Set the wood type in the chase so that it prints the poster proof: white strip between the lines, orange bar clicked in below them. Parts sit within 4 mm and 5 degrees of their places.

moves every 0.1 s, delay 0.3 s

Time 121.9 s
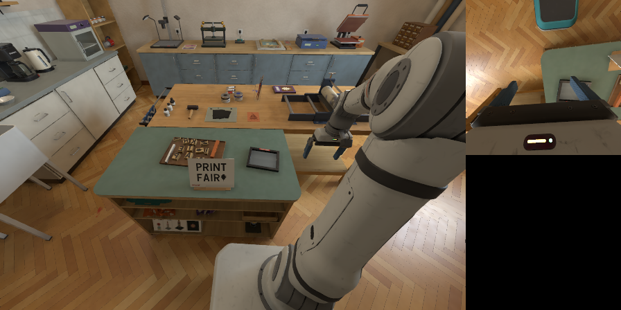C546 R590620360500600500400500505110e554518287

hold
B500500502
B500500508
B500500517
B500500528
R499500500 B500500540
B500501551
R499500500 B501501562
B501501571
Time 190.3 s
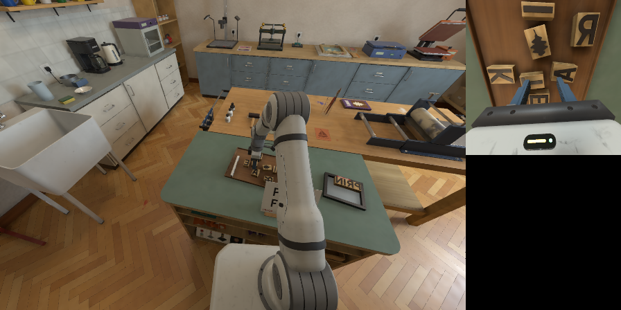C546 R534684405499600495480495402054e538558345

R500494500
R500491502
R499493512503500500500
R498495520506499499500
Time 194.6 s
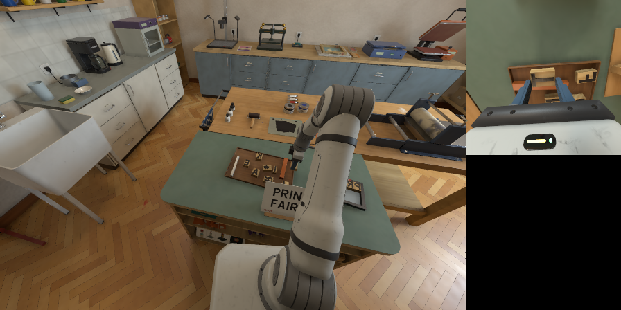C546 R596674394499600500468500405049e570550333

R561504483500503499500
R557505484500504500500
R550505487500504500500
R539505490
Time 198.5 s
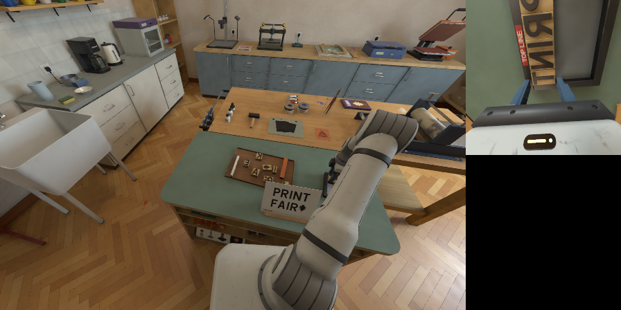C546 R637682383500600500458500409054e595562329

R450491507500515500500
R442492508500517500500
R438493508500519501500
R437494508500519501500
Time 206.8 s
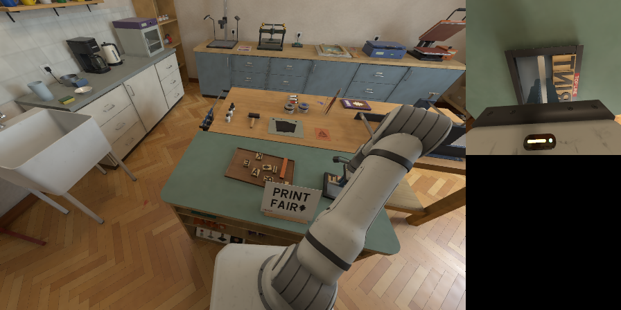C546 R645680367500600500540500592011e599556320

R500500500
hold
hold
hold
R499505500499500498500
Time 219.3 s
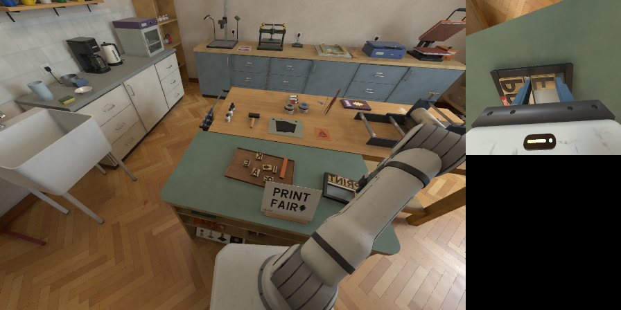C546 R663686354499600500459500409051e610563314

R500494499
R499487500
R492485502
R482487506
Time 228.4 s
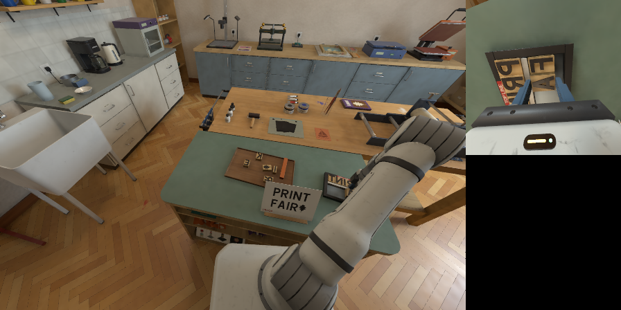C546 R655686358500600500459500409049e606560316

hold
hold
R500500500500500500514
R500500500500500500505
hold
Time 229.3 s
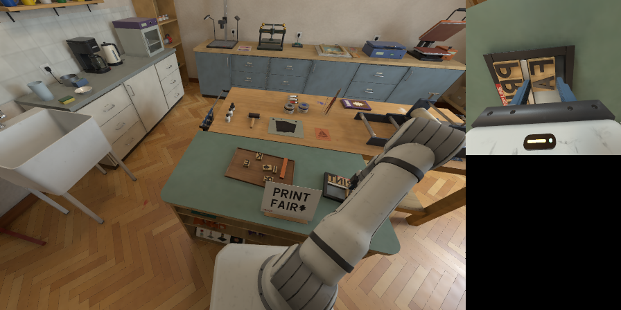C546 R655686358500600500459500409054e606560317

R487485505500499500500
R475487511
R462490516500499500500
R452492521500498500500
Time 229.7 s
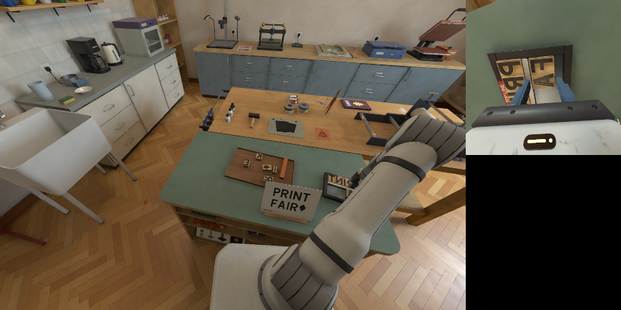C546 R653681359500600500460500409054e604557316

R444494524500498500500
R440495526500498500500
R439495526500498500500
R439496526500497501500
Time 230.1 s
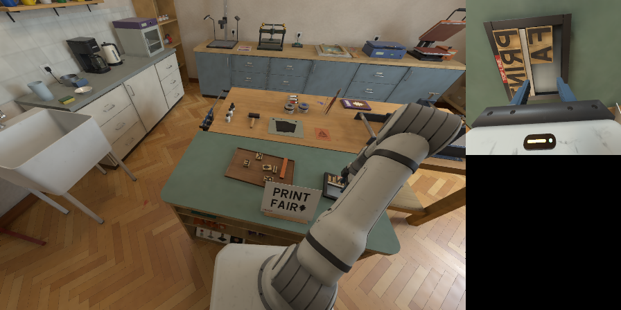C546 R637678366500600500462500408054e593550320

R439497526
R439499526500498501500
R439500527500498500500
R439501526500498500500
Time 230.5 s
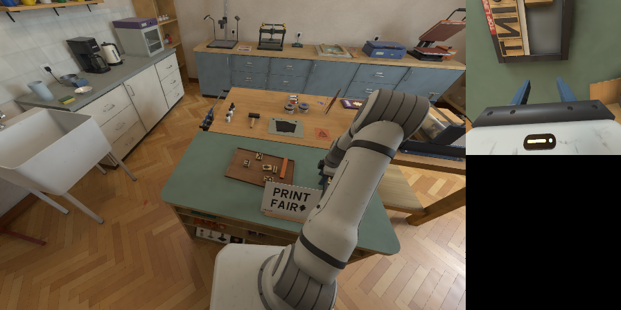C546 R608676378500600500465500406054e578547326

R439502526500498501500
R443502524501498501500
R451503521501498501500
R461504517500498501500
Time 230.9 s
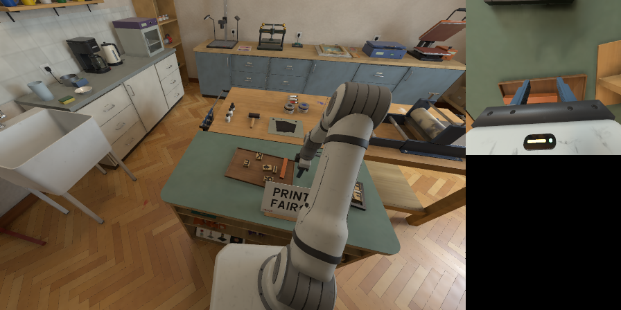C546 R586676387501600500467500406054e564547332

R473504512
R484503507
R492502503
R497501501
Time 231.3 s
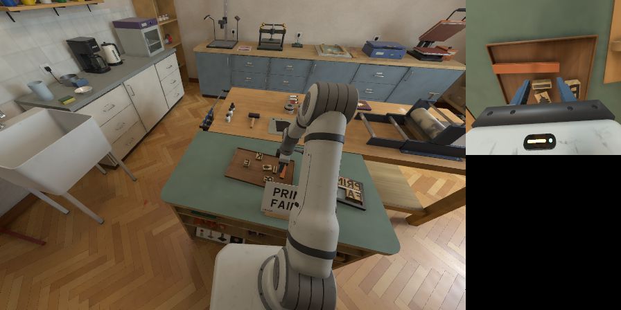C546 R567678396500600499470500405054e555549337

hold
hold
R500500500
hold
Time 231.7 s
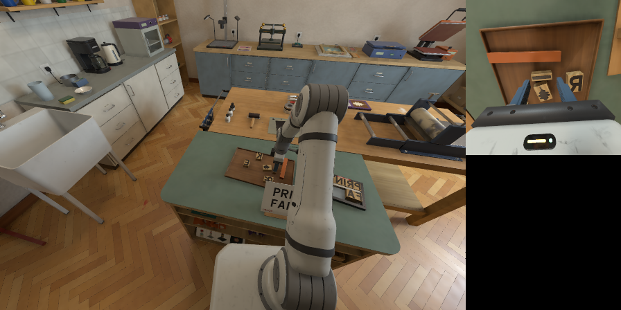C546 R563679397500600500470500405054e554550338

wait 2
R500503501
R500507502
R500509502
R500510502
R500510501
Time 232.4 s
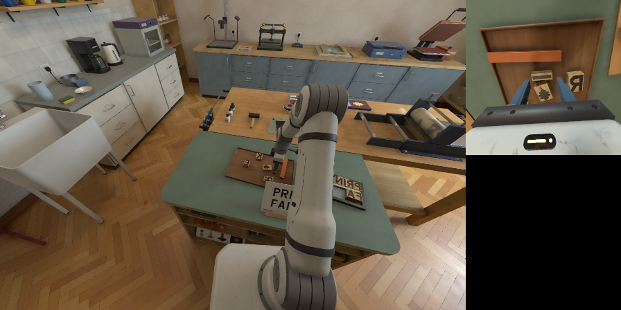C546 R563680398500600500470500405054e554551339

R500510500
R501507500
R501504500
R500502500
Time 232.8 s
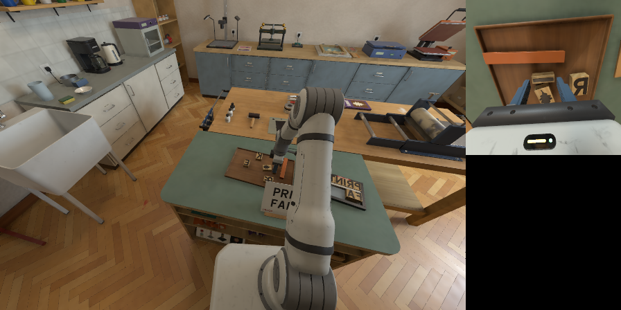C547 R563684398500600500470499405054e554554341

hold
hold
hold
R500500500500499500487
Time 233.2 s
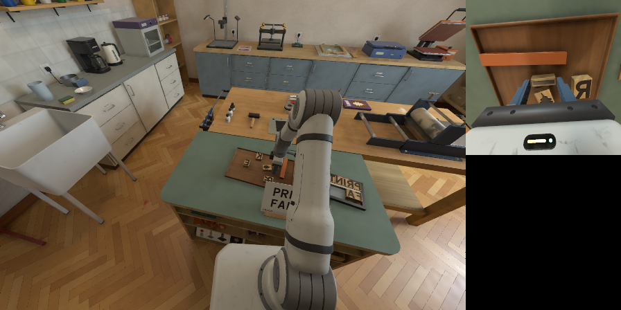C546 R564686398500600500470500405054e555554341

hold
hold
hold
hold
hold
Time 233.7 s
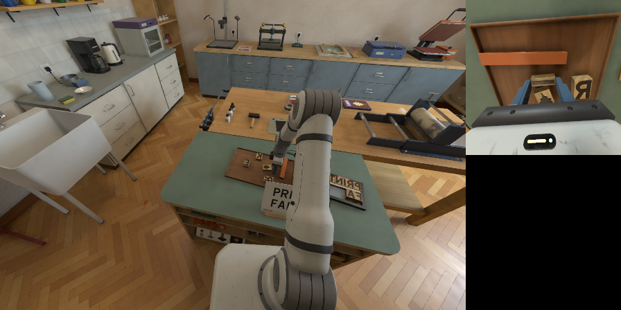C546 R563686398500600500470500404049e555555341

R500496499
R500492499
R500485500
R500480500
R504479498
R512484495500501500500
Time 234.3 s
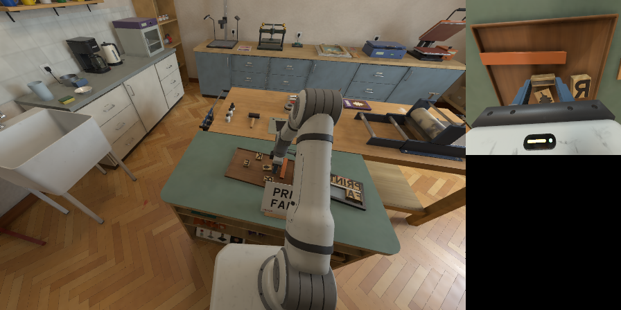C546 R563683398500600500470500404049e554553340

R523489490
R535493484500502500500
R545494480
R552495477500502499500
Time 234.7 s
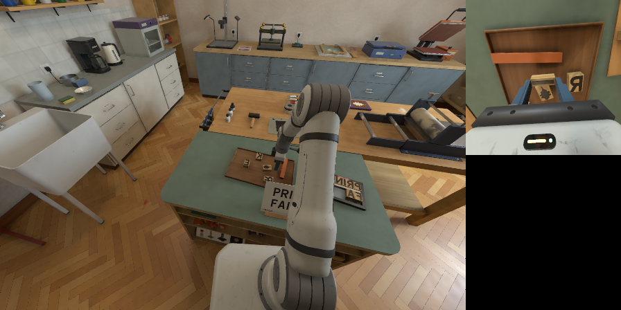C547 R568676396500600500470500405049e557548335

R555497476500502499500
R555498476500502500500
R555499475499502500500
R556500475499503499500
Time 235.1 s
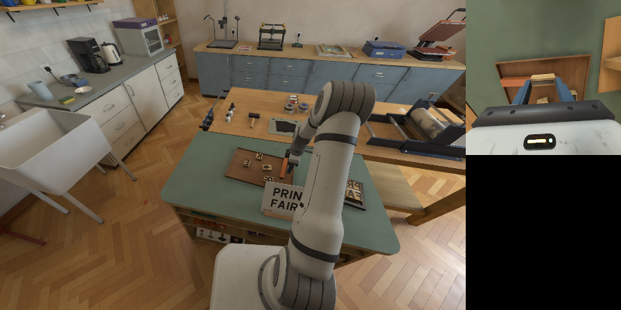C546 R589674387500600500467500406049e568545330

R556502475
R556502476500502500500
R556503476500502500500
R555504475500503499500
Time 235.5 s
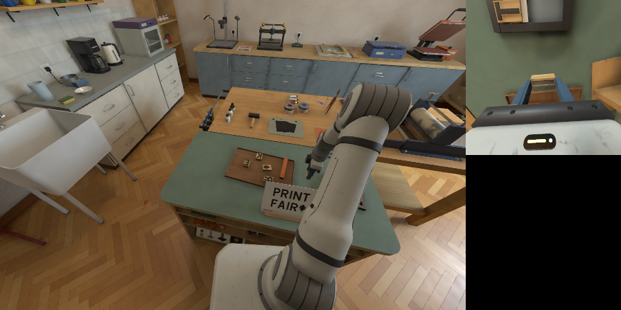C546 R612674377500600500464500407049e580546324

R551506476
R545506480500502499500
R535506485
R525505489500501500500
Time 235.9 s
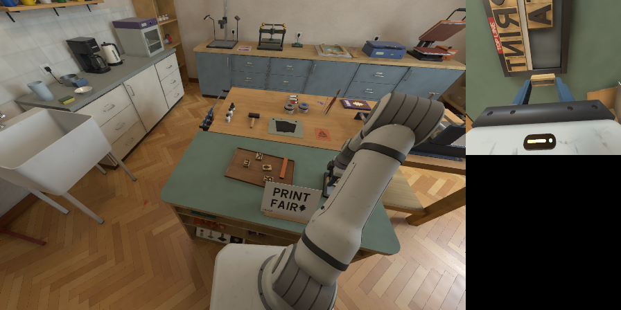C546 R635676367500600500461500408049e593550319

R515503493
R508502497
R503501500
hold
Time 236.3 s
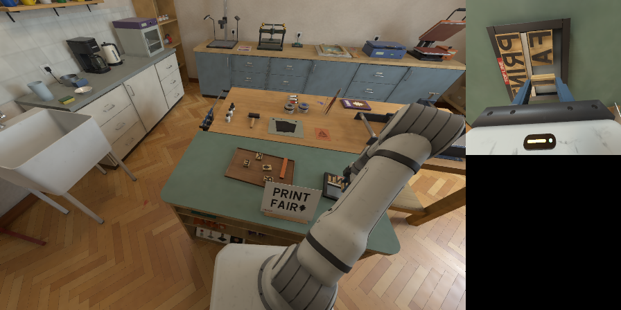C546 R647678361499600500460500409049e600553317

hold
hold
hold
hold
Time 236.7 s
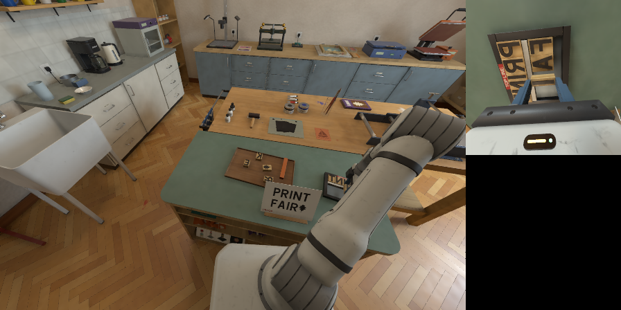C546 R647678361500600500460500409049e600554317

R500505499
R500510499
R500513499
R500513500
R501512500
R502509499
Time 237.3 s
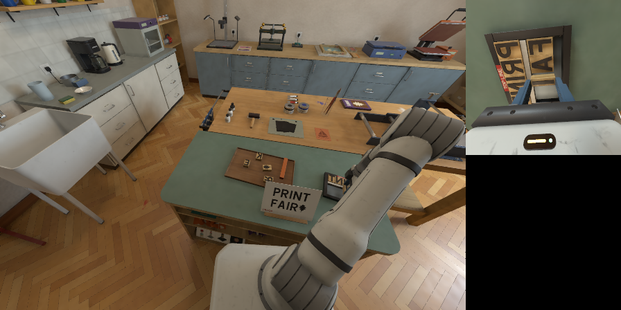C546 R647683361500600500460500409049e601556318

R502506499
hold
hold
hold
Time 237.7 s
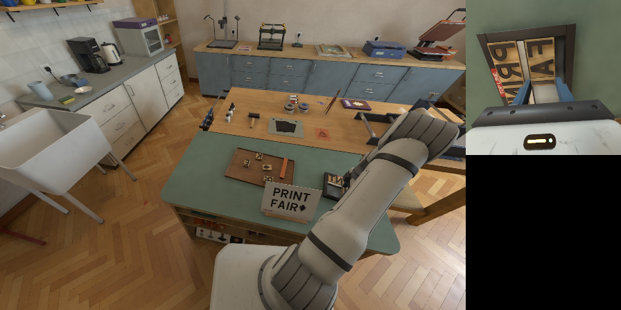C546 R648686361500600500460500409049e603558319

R500500499500500500514
R500500499500500500505
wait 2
R500496500
R500490500
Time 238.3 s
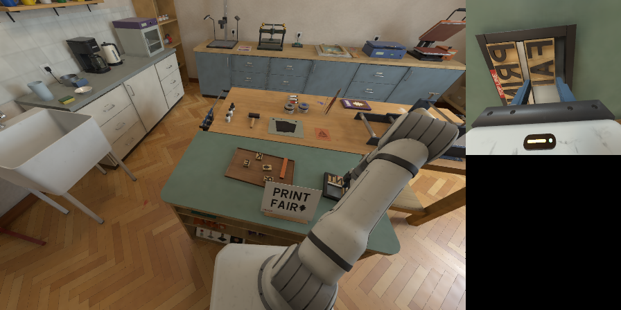C546 R648686361500600500460500409054e603558319

R495486501500502500500
R487485503500506499500
R475487506499511498500
R461489509498516497500
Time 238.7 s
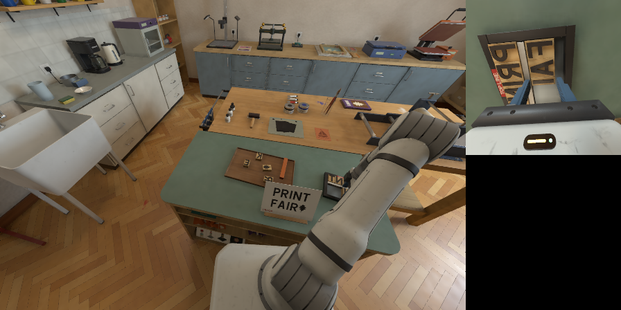C546 R648683361500600500459500409054e601556318

R450492511497521497500
R442493512497525497500
R438494512497526497500
R437495512496527497500
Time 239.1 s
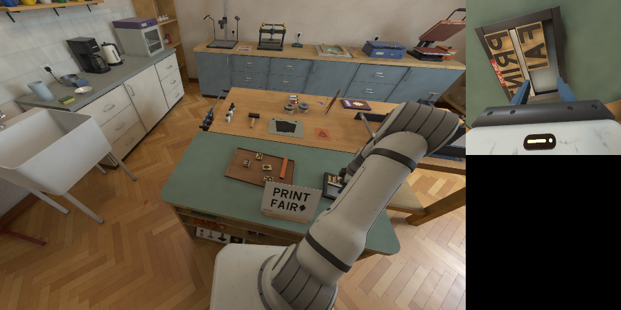C546 R635679364503600498443500418054e591549320

R437497513495527497500
R437498513495527498500
R436498512495527498500
R436499512495527499500
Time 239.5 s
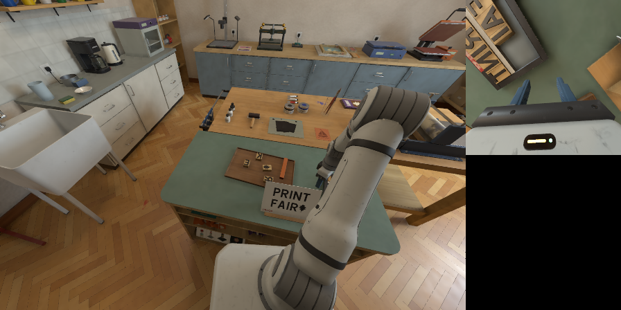C546 R606676370507599490414500449054e576545326

R435501513495527500500
R435502513495528500500
R439503512495526501500
R447503511496522501500
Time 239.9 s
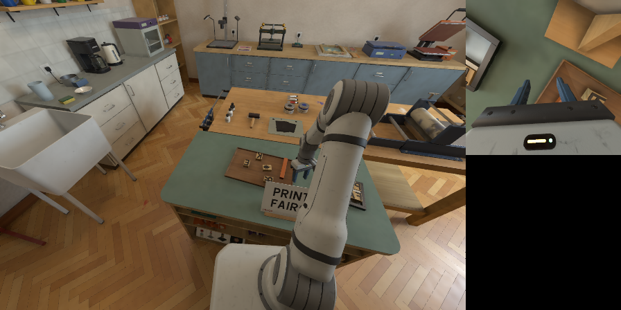C546 R583676374505598482402501480054e562545332

R459504509497518502500
R470504506497513502500
R482503504498508501500
R491502502
